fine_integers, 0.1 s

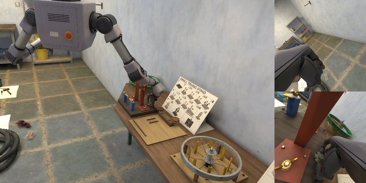R 388 -483 29, 0 0 -100, 89 46 0, 20, tips 16 22 109, 23 70 109, 5 45 62, -12 43 55, -28 40 51. L 439 420 362, 0 0 -100, -93 -37 0, 0, tips 21 -44 81, 20 -47 125, 5 -44 74, -11 -40 66, -27 -38 60. Base. Camera -1147 -645 871, 89 16 -42, 21 -98 6
38790,-48323,2852,-16305,-26820,-26,1989,1553,2226,10863,2298,6974,10936,500,4454,6242,-1179,4288,5529,-2780,4039,5052,43938,41990,36167,-26011,17593,-64,0,2084,-4389,8059,2041,-4728,12458,500,-4386,7411,-1128,-3988,6612,-2706,-3773,6000,0,0,0

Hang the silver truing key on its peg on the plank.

38775,-48351,2871,-16304,-26816,-18,523,1553,2426,10863,2298,6775,10936,500,4459,6238,-1157,4207,5585,-2759,4047,5046,43940,41987,36170,-26011,17594,-64,0,2081,-4398,8065,2014,-4789,12505,500,-4339,7454,-1112,-3990,6603,-2681,-3703,6038,-7,13,1
